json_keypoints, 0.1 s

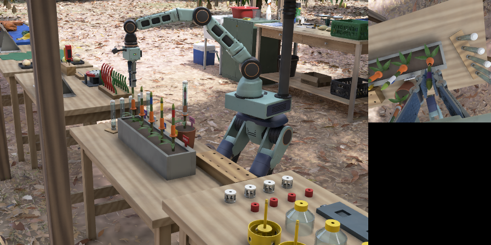R 502 -369 1007, 0 2 -100, -26 -97 -2, 11. Camera 1863 1502 1550, -64 -70 -31, -74 67 1
{"arm": {"points": [502.7, -370.7, 1127.0, 506.3, -353.5, 1007.3, 498.3, -383.6, 1006.8]}}

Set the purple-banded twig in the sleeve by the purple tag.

{"arm": {"points": [502.6, -370.6, 1126.2, 506.0, -354.4, 1006.4, 498.5, -382.6, 1005.9]}}
